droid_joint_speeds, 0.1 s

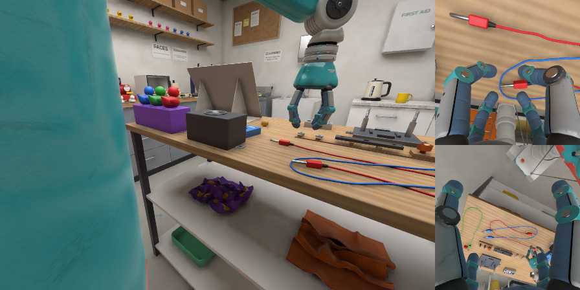R joints 148 50 -98 84 146 -102 -28, 339 -105 422, 0 0 -100, 0 100 0, 126, tips 0 -73 123, 72 0 123, 0 72 123, -72 0 123. L joints 113 60 -119 90 -61 65 24, 510 293 88, 0 1 -100, 97 -24 -1, 40, tips 0 27 123, 27 0 123, 0 -27 124, -27 0 123. Torso joints 418. Base. Head 58 20. Camera 126 79 171, 50 80 -34, 85 -53 0

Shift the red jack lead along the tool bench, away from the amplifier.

[0.00, 0.00, 0.00, 0.00, 0.00, 0.00, 0.00, 0.00, 0.000, 0.000, 0.000, 0.000, 0.000, 0.000, 0.000, 0.000, 0.000, 0.000, 0.000, 0.000, -0.23, 0.14, 0.13, -0.53, 0.02, 0.23, -1.05, 0.68, 0.000, 0.000, 0.000, 0.000, 0.000, 0.000, 0.000, 0.000, 0.000, 0.000, 0.000, 0.000, 0.000, 0.000, 0.000, 0.00, 0.00, 0.00]
